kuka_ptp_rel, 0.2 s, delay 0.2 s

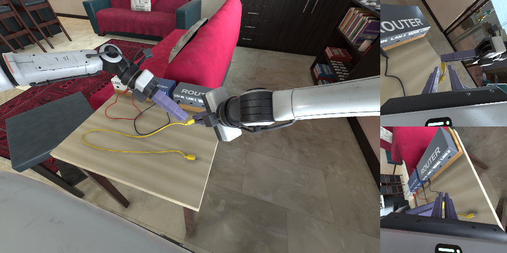R joints 109 8 -121 101 -123 28 -23, 499 140 104, 42 57 -71, -42 -57 -70, 7. L joints 89 66 -99 94 -40 59 -14, 475 190 122, 4 -79 -62, -41 -57 71, 30. Torso joints 235. Base. Camera 143 29 482, 62 24 -75, 37 -93 0

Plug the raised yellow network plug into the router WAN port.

R: GRIP(0.1)
L: PTP_REL {A1 -0.58, A2 -0.92, A3 -0.12, A4 0.08, A5 -0.28, A6 -1.19, A7 0.22}
